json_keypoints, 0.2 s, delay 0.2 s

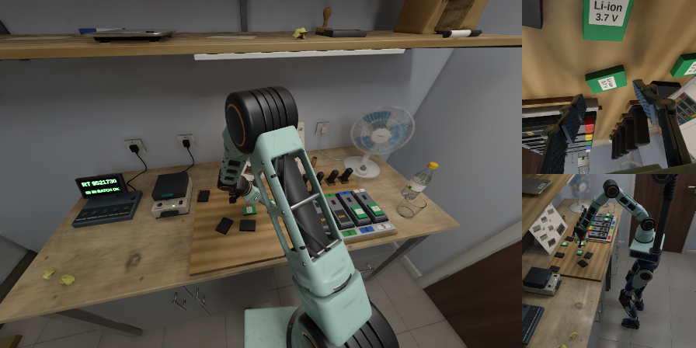R 520 65 75, 29 -55 -78, 88 47 0, 74. Base. Camera 4 130 703, 74 -4 -67, -5 -100 0
{"arm": {"points": [485.2, 131.4, 169.0, 479.0, 43.3, 75.2, 561.7, 87.3, 75.3]}, "base": [0.0, 0.0, 0.000]}

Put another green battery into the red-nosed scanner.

{"arm": {"points": [504.0, 99.0, 186.0, 482.4, 38.7, 74.3, 565.1, 82.7, 73.8]}, "base": [0.1, 0.0, 0.000]}
